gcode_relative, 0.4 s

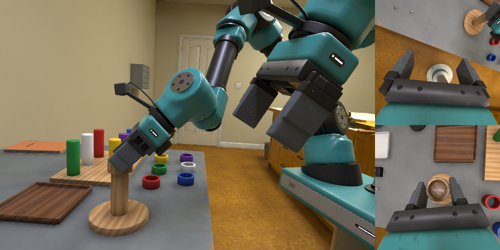R 720 32 953, 70 -6 -71, -9 -100 0, 49. L 549 255 1062, 48 -10 -87, -9 -99 7, 94. Camera 711 513 1099, -24 -96 -15, -97 24 6

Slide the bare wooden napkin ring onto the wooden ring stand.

T1 G91 G1 X0.0 Y0.0 Z-41.4 A0.0 B0.0 C0.0 S38.8
